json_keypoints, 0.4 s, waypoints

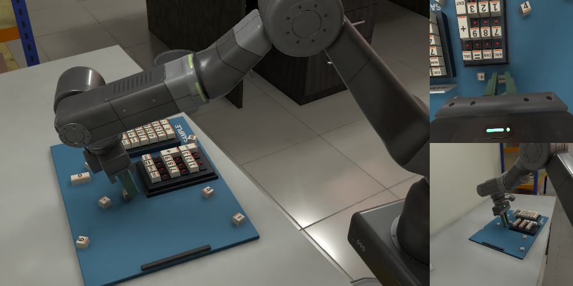R 594 -247 33, -26 -1 -97, -6 100 0, 15. Base. Camera 697 492 685, -28 -75 -60, -94 35 -1
{"arm": {"points": [625.7, -245.3, 148.8, 595.3, -264.5, 32.9, 593.3, -229.1, 33.0]}, "base": [0.0, 0.0, 0.000]}

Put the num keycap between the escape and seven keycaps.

{"arm": {"points": [623.0, -243.2, 175.9, 594.4, -263.4, 60.0, 589.4, -232.3, 60.1]}}
